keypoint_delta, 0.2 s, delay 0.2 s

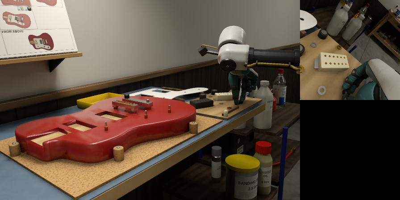R 283 235 915, 0 100 0, 59 -1 80, 6, tips 15 35 124, 24 56 126, 6 57 125, -10 40 59, -21 39 54. Base. Camera 258, -1 24 97, 100 4 0

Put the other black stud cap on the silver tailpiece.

R500476500504501504496501494t502513496i498493498m500495498r500501498l500501499 B500500500
